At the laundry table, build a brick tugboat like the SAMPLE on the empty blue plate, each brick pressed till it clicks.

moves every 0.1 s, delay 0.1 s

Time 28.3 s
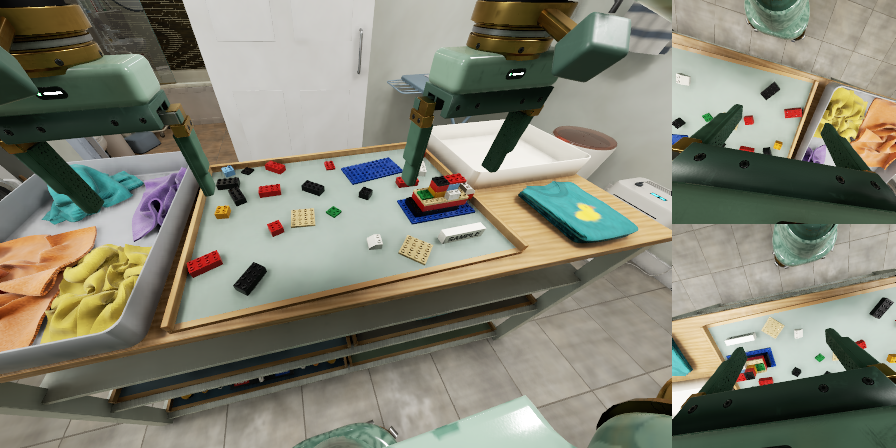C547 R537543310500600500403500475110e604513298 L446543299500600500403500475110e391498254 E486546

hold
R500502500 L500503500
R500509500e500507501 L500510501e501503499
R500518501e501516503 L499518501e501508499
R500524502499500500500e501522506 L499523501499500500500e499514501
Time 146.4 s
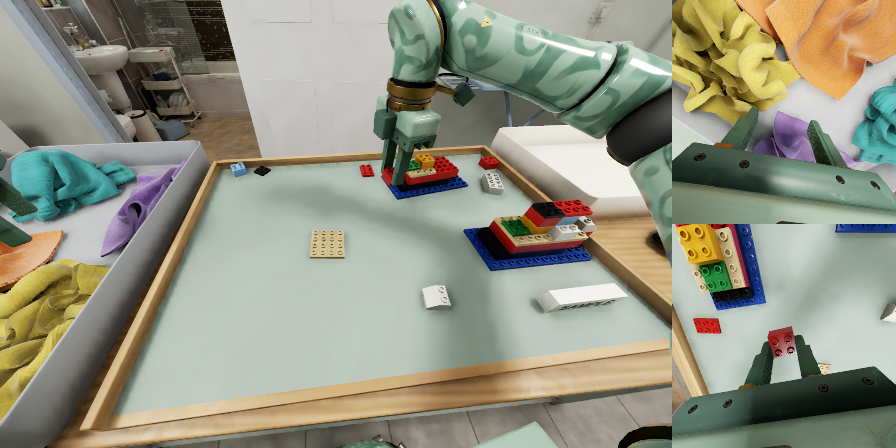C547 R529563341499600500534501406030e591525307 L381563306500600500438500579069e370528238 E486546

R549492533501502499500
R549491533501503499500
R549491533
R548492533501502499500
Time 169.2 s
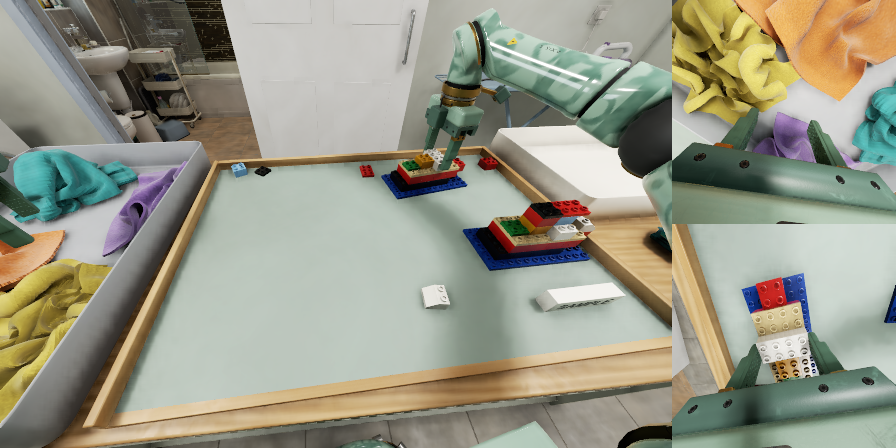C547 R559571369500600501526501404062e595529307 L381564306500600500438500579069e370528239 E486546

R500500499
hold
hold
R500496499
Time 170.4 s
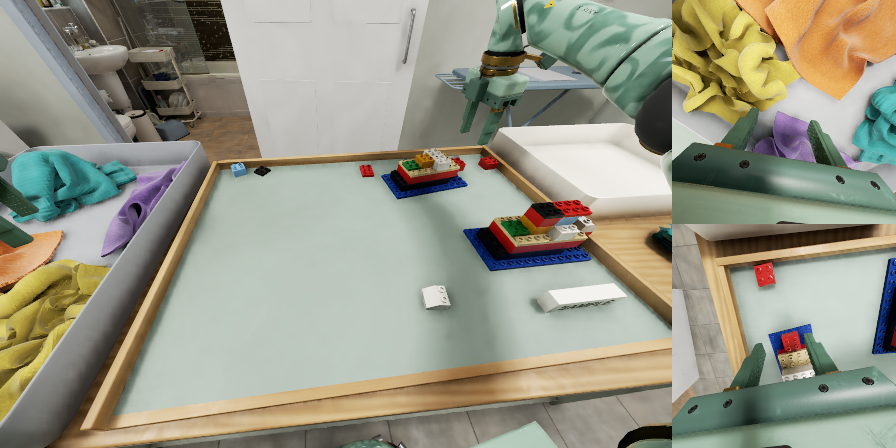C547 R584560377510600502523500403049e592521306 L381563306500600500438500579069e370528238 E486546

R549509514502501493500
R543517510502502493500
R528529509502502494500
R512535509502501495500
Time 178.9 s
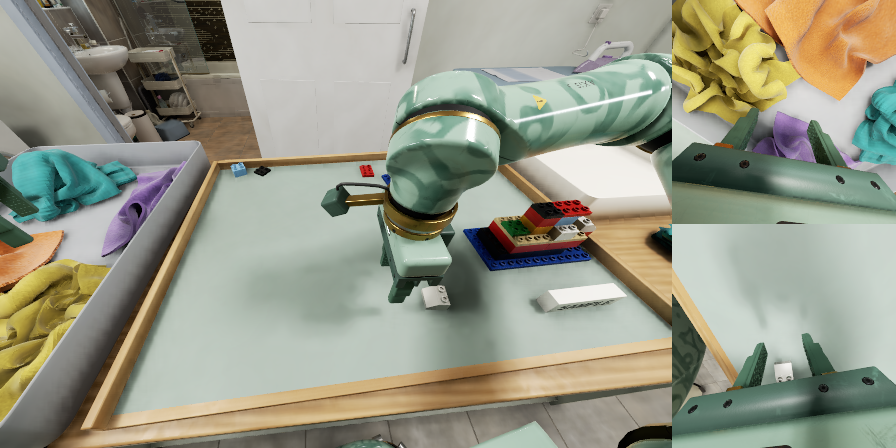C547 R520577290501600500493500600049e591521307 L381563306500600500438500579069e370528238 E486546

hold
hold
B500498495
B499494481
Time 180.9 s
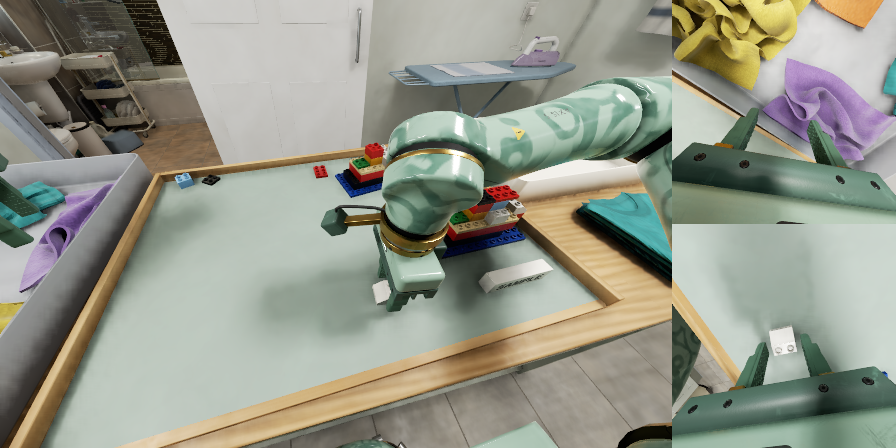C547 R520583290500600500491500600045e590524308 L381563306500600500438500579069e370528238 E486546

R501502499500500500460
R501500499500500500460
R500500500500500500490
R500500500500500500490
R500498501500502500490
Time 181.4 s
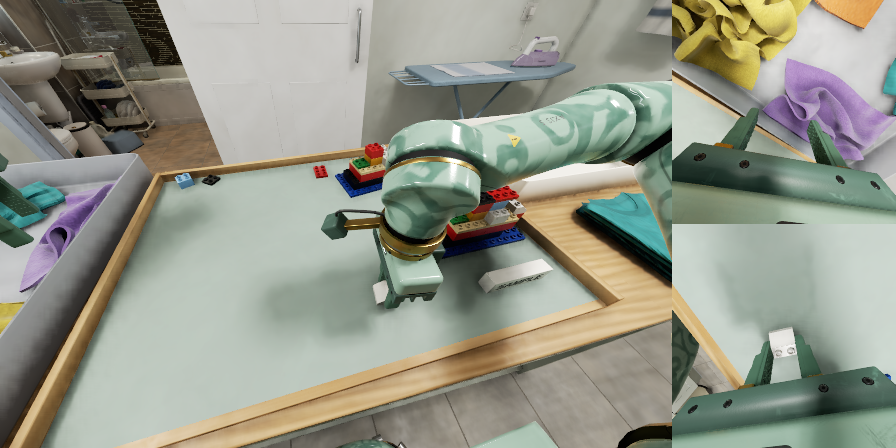C547 R520584290500600500491500600030e590525308 L381563306500600500438500579069e370528238 E486546

R502485505500511500500
R505472513500521500500
R509473530500532500500
R512481546500540500500
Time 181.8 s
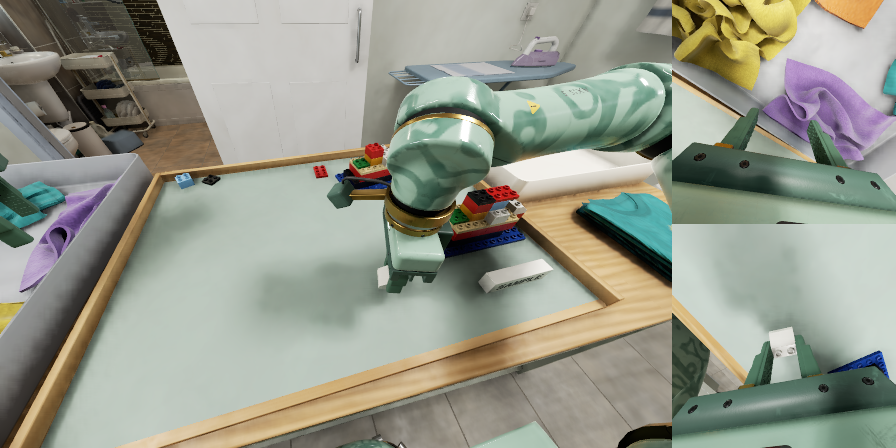C547 R522576294500600500514500599030e592523307 L381563306500600500438500579069e370528238 E486546

R514485553500544499500
R515487554501544499500
R515488554501544499500
R515488555501544499500
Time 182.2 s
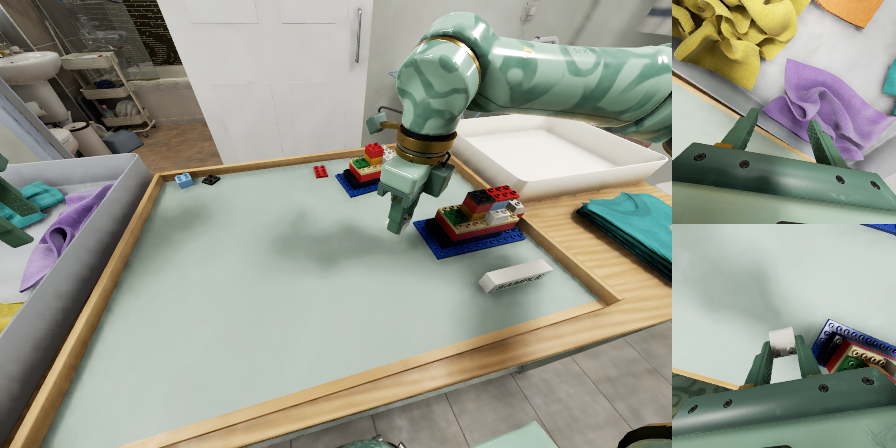C547 R528570317500600499572501569030e598522303 L381563306500600500438500579069e370528238 E486546

R515488555501545499500
R515488554501545499500
R515487554501544499500
R514487554501544499500
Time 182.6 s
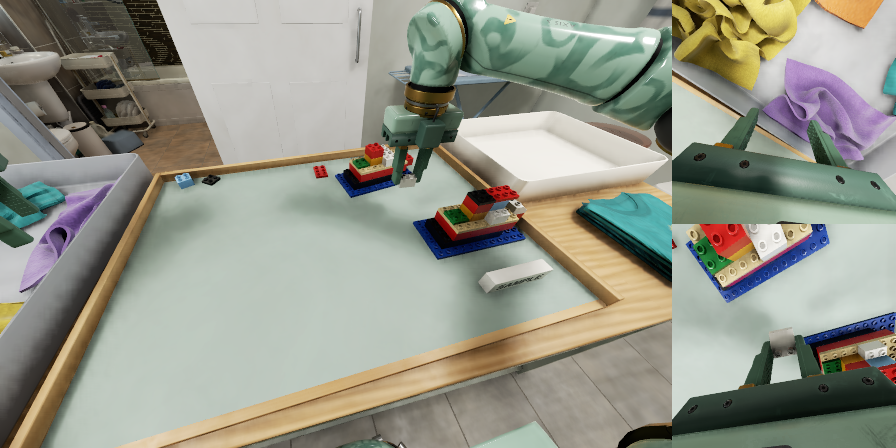C547 R534564342499600498600501508030e596521304 L381563306500600500438500579069e370528238 E486546

R514488555502544499500
R514489554502544499500
R514491550501542499500
R513494547501539499500
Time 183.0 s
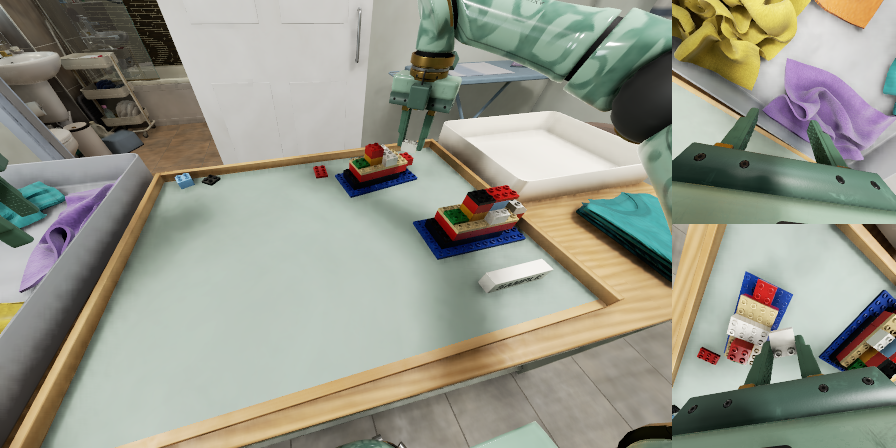C547 R541559365499600499583500444030e585519308 L381563306500600500438500579069e370528238 E486546

R509507536501536499500
R506525522502534499500
R503528510501524499500
R501517503501510499500
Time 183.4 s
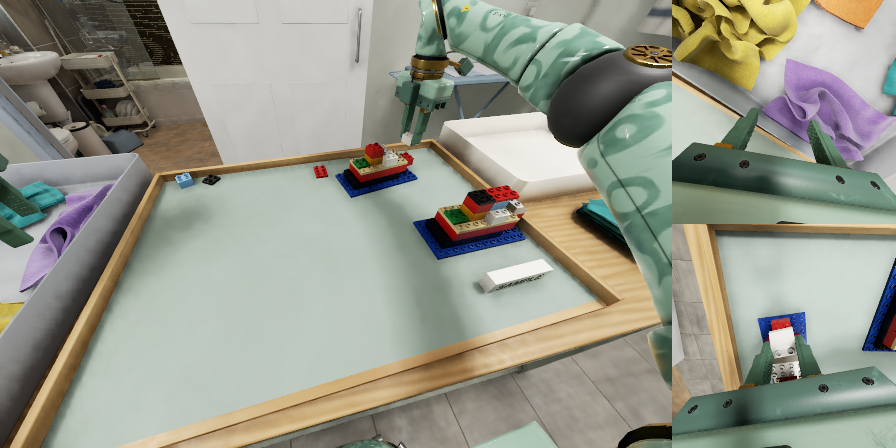C547 R545564379499600500543500410030e572522313 L381563306500600500438500579069e370528238 E486546

R500507500
R500502499500500500500
R500501499
hold
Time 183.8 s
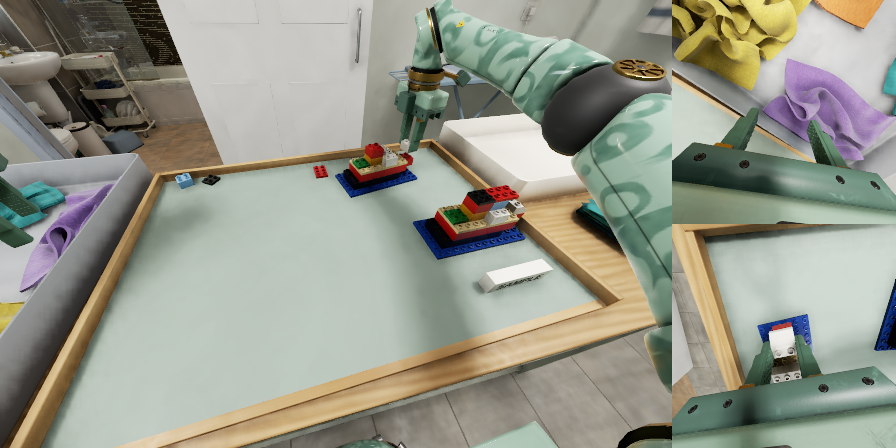C547 R545568379500600500539501408030e572525313 L381563306500600500438500579069e370528238 E486546

hold
R500500500
R499503499
R498506498
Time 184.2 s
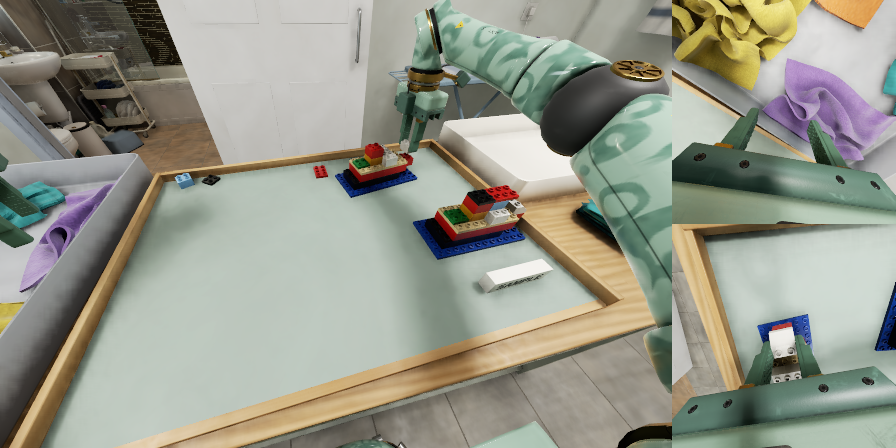C547 R544568379500600500539500408030e572525313 L381563306500600500438500579069e370528238 E486546

R498505498
R498504499
R499503499
R499503499
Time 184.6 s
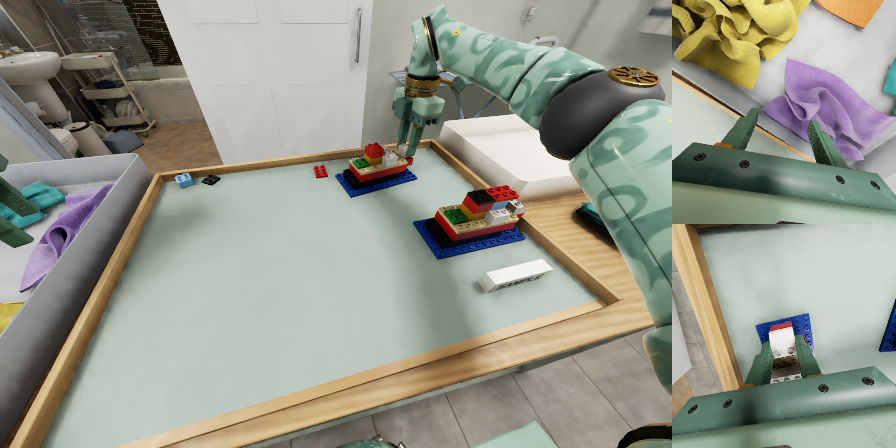C547 R543571379500600500539500408030e573526313 L381563306500600500438500579069e370528238 E486546

hold
hold
R500500499
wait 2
R500503499
R500506500
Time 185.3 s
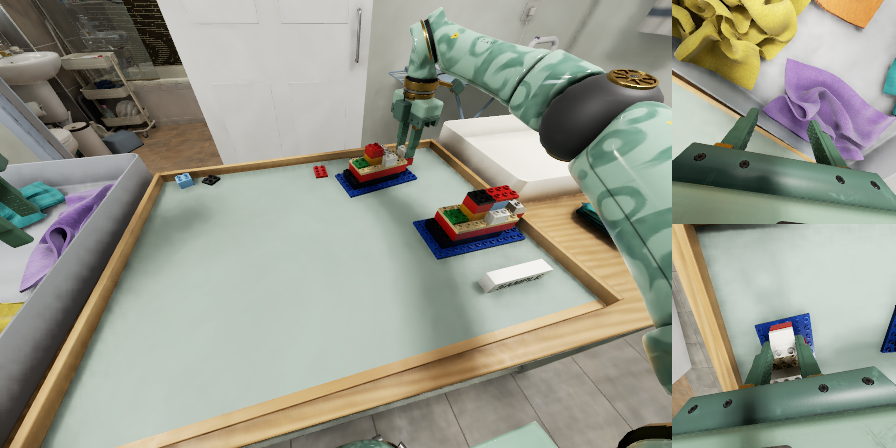C547 R543571379500600500539501408030e573527313 L381563306500600500438500579069e370528238 E486546

R500509500499500501500
R500511500
R500509500499500500500
hold
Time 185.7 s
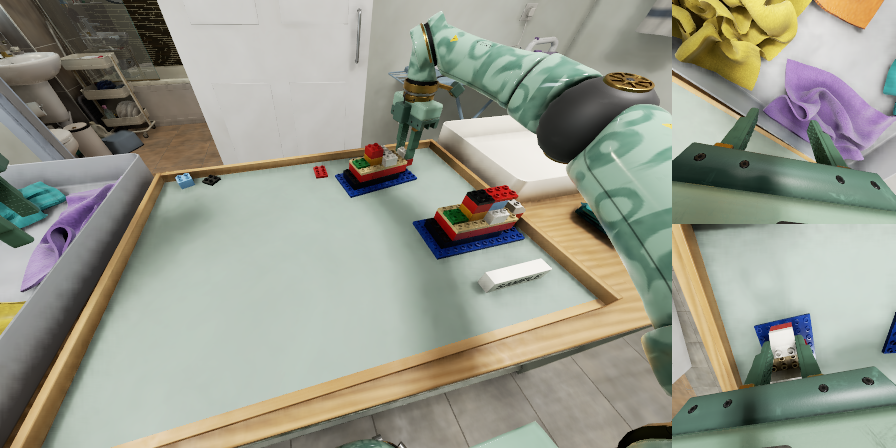C547 R543572379499600500539501408030e573527314 L381563306500600500438500579069e370528238 E486546

hold
R500504500
R500500499500500500512
hold
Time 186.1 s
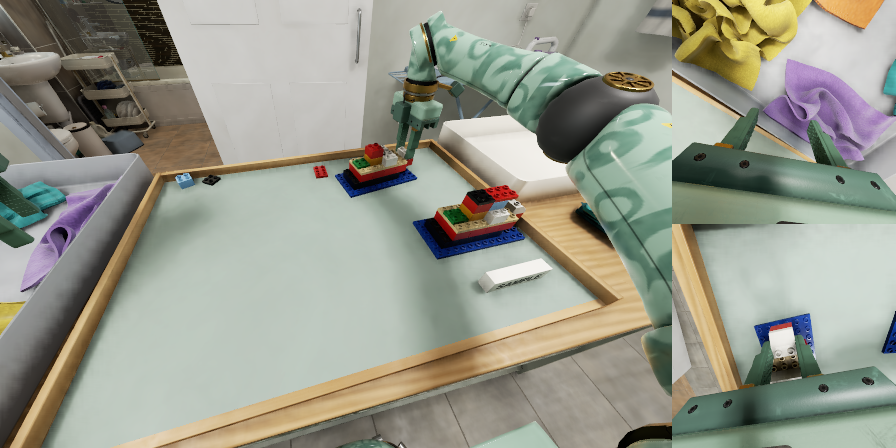C547 R543572379499600500539500408031e573527314 L381563306500600500438500579069e370528238 E486546

hold
R500498499
R500496499 L498499498500501500466
R501482497 L486496490500505500500
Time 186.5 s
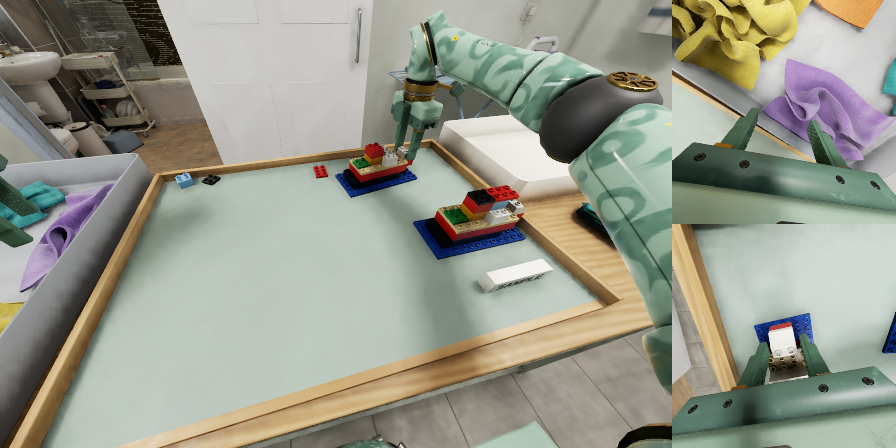C547 R543572379499600500539501408042e574527314 L381563306500600500438500579069e370528238 E486546

R502468490 L472492479500509500500
R506466472 L459493470500512500500
R511473455 L452497465500514500500
R515480447 L451498464500515500500
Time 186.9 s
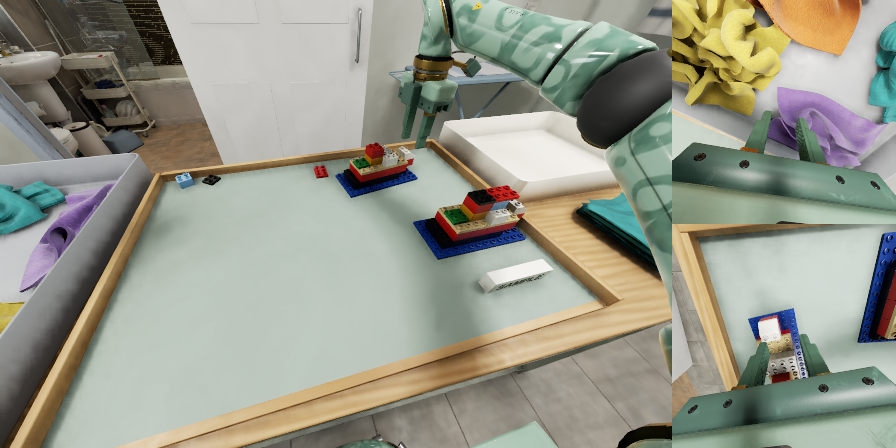C547 R545561370500600501539501408042e579521311 L367561297500600500451500587035e368529230 E486546

R514485446 L450498464500516501500
R511495456 L449499464500516501500
R508503470 L449499464500515500500
R504504484 L449499464499515500500
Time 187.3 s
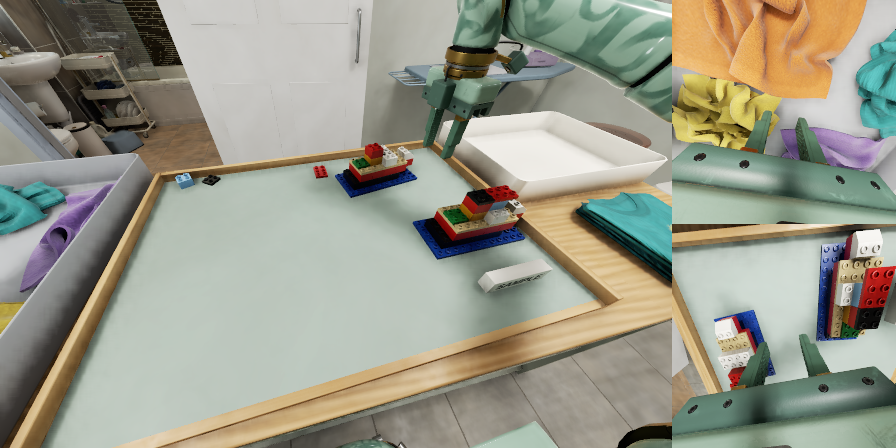C547 R550556350499600501539501408042e599520302 L345561281500600501473500596035e364533218 E486546

R501502495499500499500 L449499464499515501500
L449499464500515501500
L448498464500515501500
L448498464500516502500
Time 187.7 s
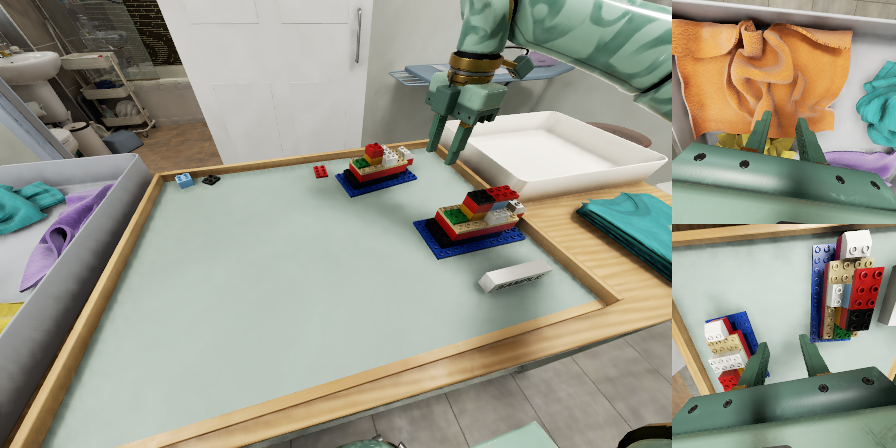C547 R551557348500600500539500408042e602521300 L323560265501600500496500600035e364534213 E486546

L451500466500515502500
L462506473500512501500
L476510483499509501500
L488507492
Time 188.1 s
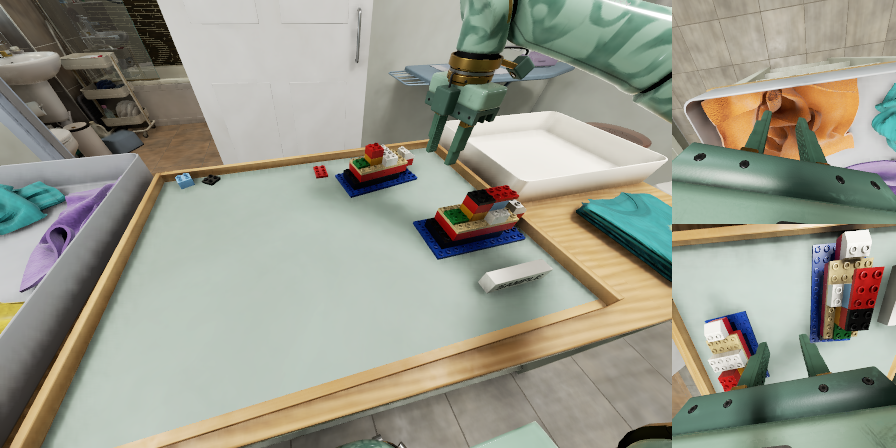C547 R551557348500600500539500408042e602521300 L304562251501600501517499599035e365532220 E486546

hold
hold
R500499499 L499499500
hold
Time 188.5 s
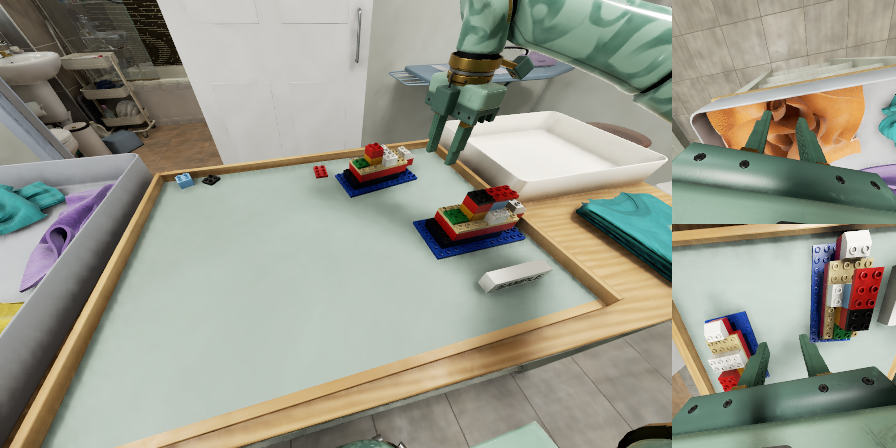C547 R551557348500600500539500408042e602521300 L302563250500600500519500598035e365531222 E486546

L500499500500501500500
hold
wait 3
R501500499
hold
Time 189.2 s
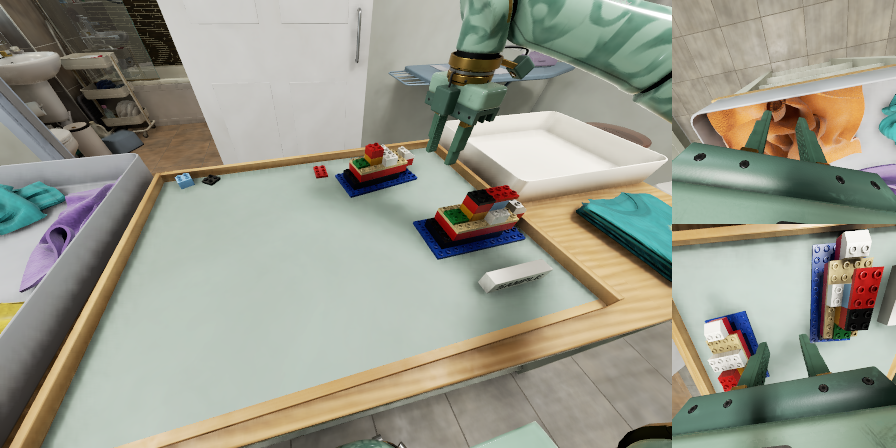C547 R551557348500600500539500408042e602521300 L302563250500600500520500598035e365530223 E486546

R501500500
hold
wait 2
B500499497
B500498489
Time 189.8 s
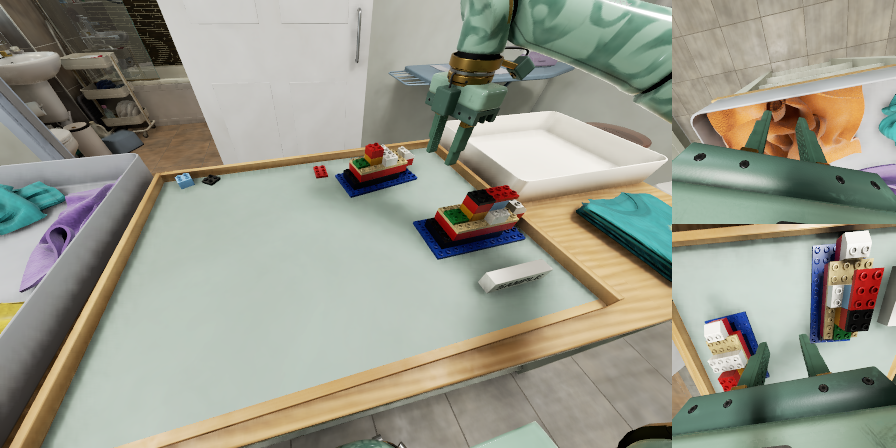C547 R551557348500600500539500408042e602521300 L302563250500600500520500598035e365530223 E486546

B499496477
B499493464
B499491453
B498489444
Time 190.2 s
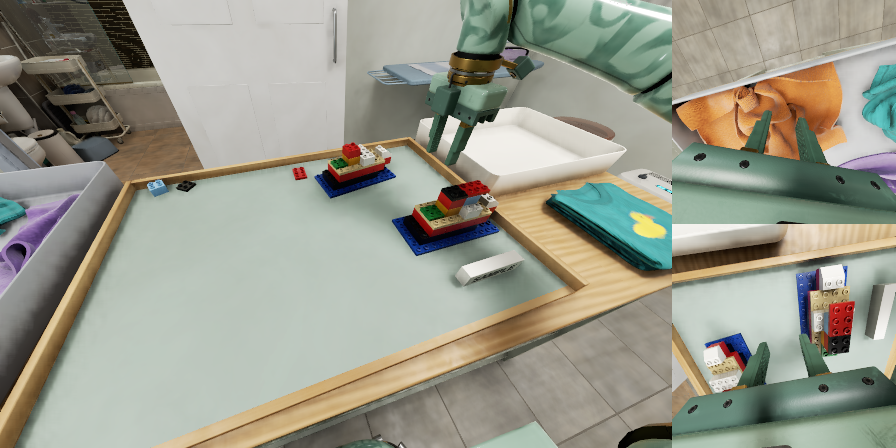C547 R551557348500600500539500408042e600521302 L302563250500600500520500598035e365530221 E486546

B498488437
B498487431
B497486426
B497485425
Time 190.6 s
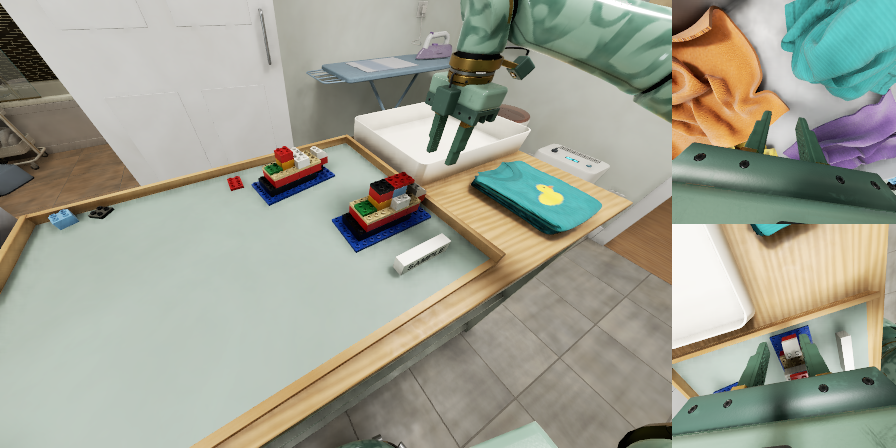C547 R551557348500600500539500408042e598521303 L302563250500600500520500598035e364530219 E486546

B498485425
B498486428
B498487432
B498488439
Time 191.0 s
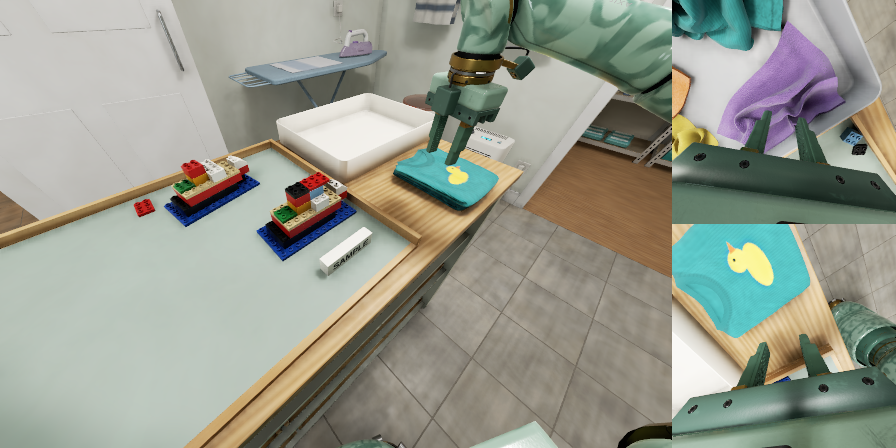C547 R551558348500600500539500408042e599521302 L302563250500600500520500598035e364530219 E486546

B498490447
B498492457
B499494468
B500496480
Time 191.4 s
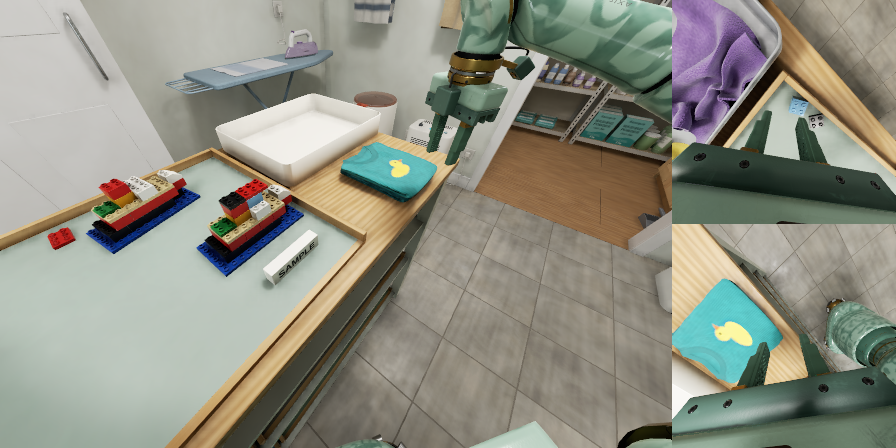C547 R551557348500600500539500408042e602521300 L302563250500600500520500598035e365530223 E486546

hold
hold
hold
hold
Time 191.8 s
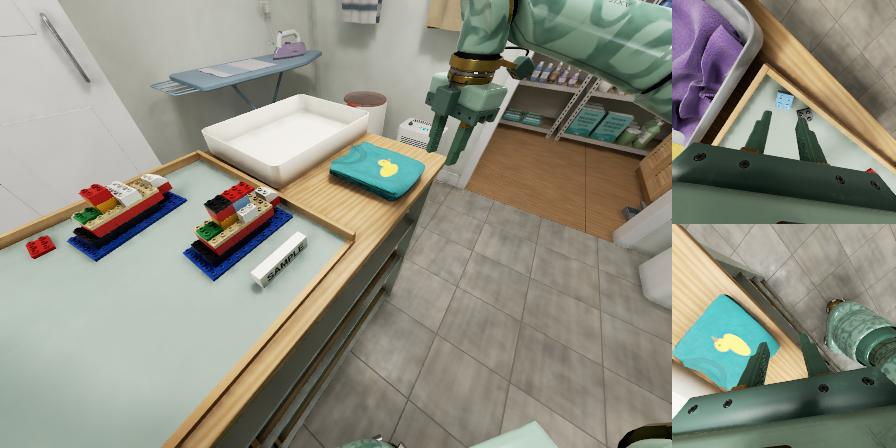C547 R551557348500600500539500408042e602521300 L302563250500600500520500598035e366530223 E486546

hold
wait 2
E502499
E519494
E548484
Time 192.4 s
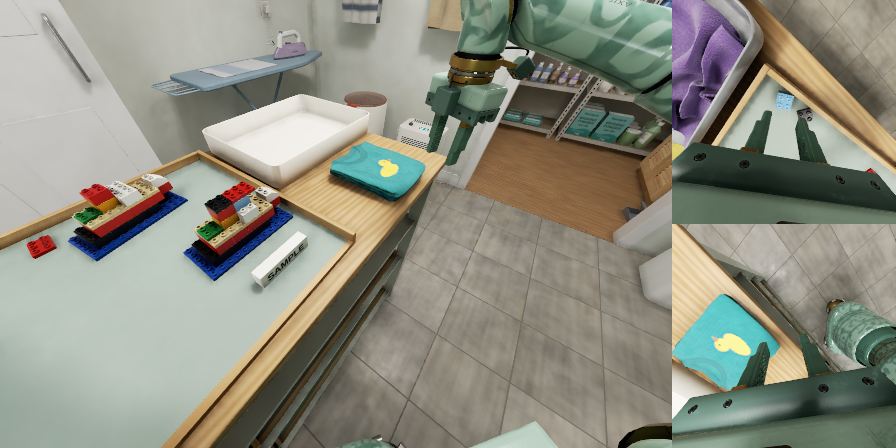C547 R551557348500600500539500408042e602521300 L302563250500600500520500598035e365530223 E486546

E580474
E602467
E605466
E588471
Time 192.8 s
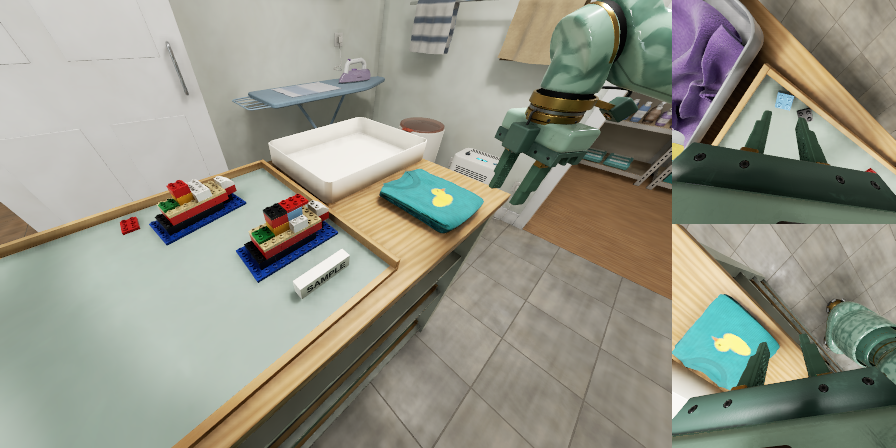C540 R589560322500600500506500400042e620523260 L321566315500600500552500586035e372533268 E506540

E556482
hold
hold
hold
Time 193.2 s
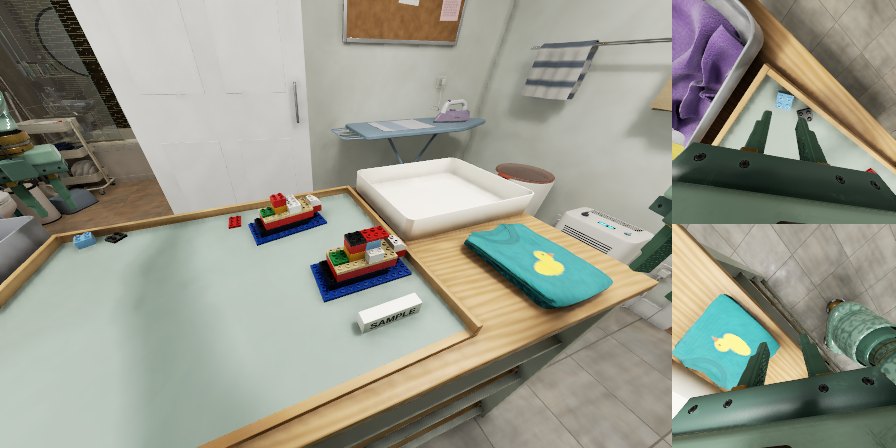C536 R609562297500600500482500402042e625525229 L348567354500600500571500571035e385535297 E520535

hold
hold
hold
L501512499
L501524498
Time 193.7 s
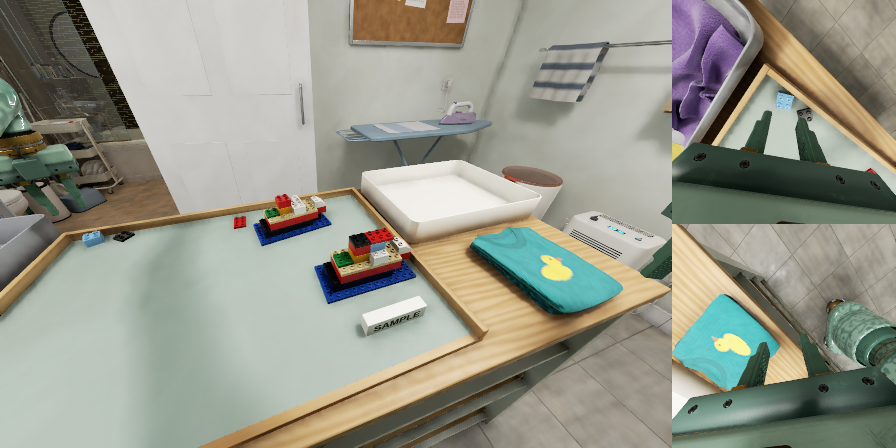C536 R610562296500600500480500402042e625525227 L349568356500600500572500570035e386535298 E520535

L500528497500501499500
L501526497
L502518498
L501509499
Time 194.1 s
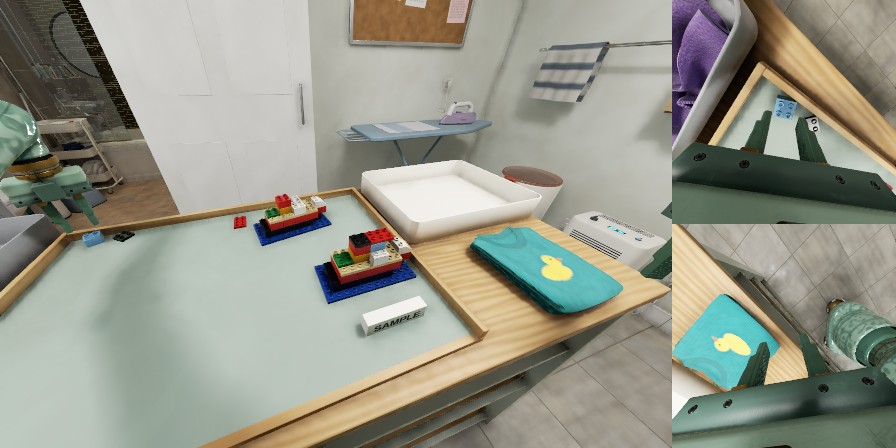C536 R610562296500600500480500402042e625525227 L350580355500600500572500569035e381542293 E520535

L500504500
L500502500
L500501499
hold
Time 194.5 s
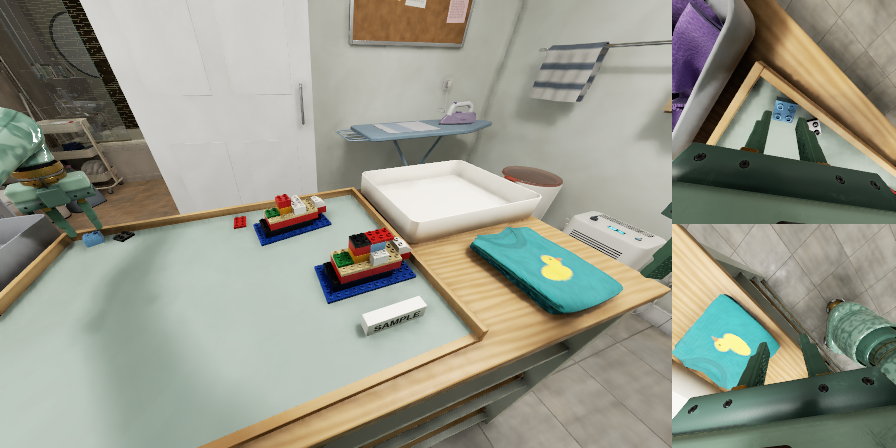C536 R610562296500600500480500402042e625525227 L350582355501600500572500569035e380544292 E520535

hold
hold
L499502500500500500496
L499505499
L500507499
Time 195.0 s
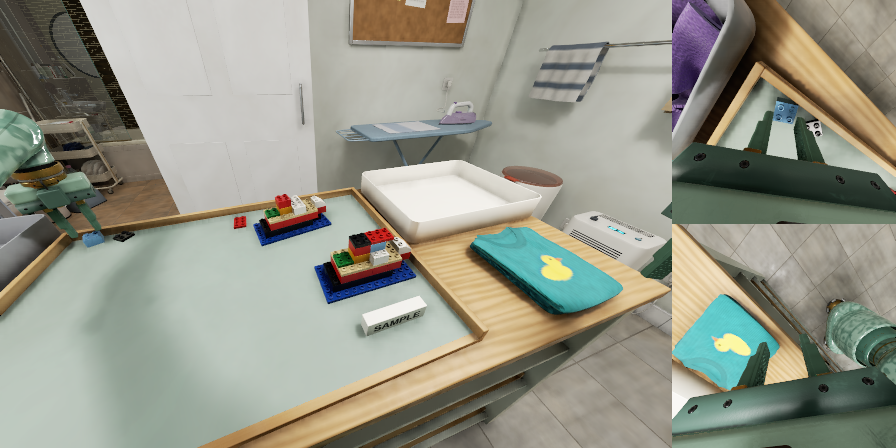C536 R610562296500600500480500402042e625525227 L350583355501600500572500569031e380544292 E520535

L499507499
L499504499
L500502499500500500469
hold
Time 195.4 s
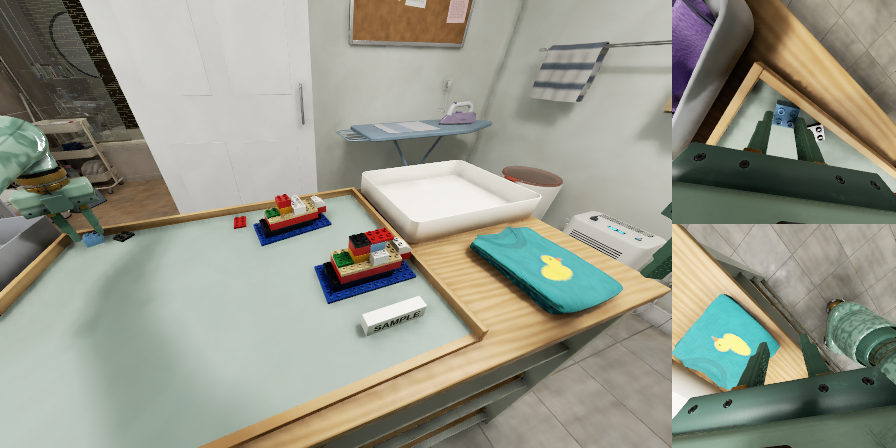C536 R610562296500600500480500402042e625525227 L350585355501600500572500569024e379545291 E520535

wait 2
L500497500
L501482500500499500500
L506467501500497500500
L525467504500491500500
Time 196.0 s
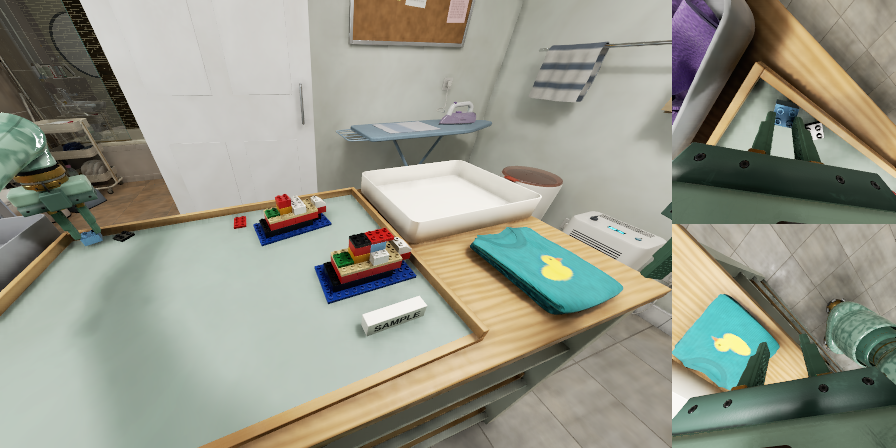C536 R610562296500600500480500402042e625525227 L350582355501600500572500570024e380544292 E520535

L545476507500486500500
L554484508499484500500
L558489509499483499500
L560491510500482499500
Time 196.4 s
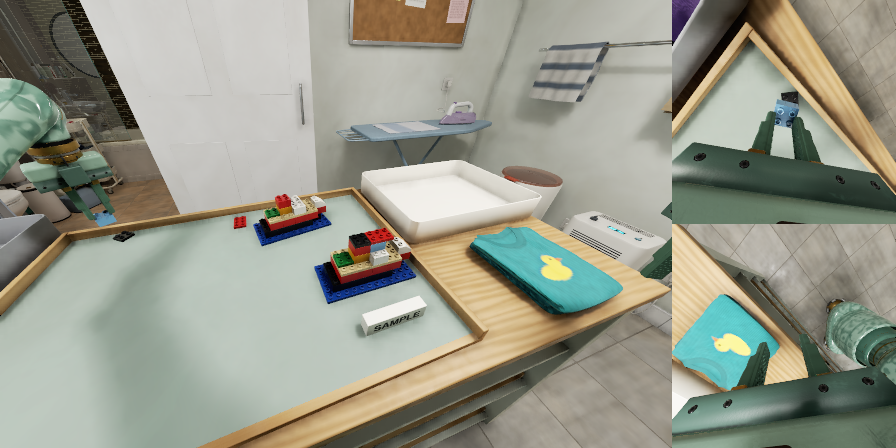C536 R610562296500600500480500402042e625525228 L366571358500600500558500582024e380542292 E520535

L560492509500483499500
L559491509500483499500
L559491509499483499500
L559491510499483499500
